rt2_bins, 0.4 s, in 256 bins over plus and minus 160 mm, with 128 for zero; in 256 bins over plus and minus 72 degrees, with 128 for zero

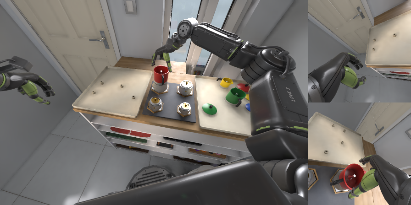R 611 -166 174, -1 -1 -100, 76 65 -1, 96, tips 15 -13 123, 24 106 124, 6 107 125, -10 40 66, -21 39 59. L 446 334 203, 1 -1 -100, -99 -17 0, 31, tips 16 -24 124, 23 -69 125, 6 -70 125, -10 -40 66, -21 -39 59. Base. Camera 98 -15 499, 62 -13 -77, -20 -98 0

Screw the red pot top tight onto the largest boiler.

0 128 129 120 129 128 180 0 128 128 128 128 128 128 128 128 128 128 128 128 128 128 128 128 128 128 128 128 128 174 128 128 128 128 128 128 128 128 128 128 128 128 128 128 128 128 128 128
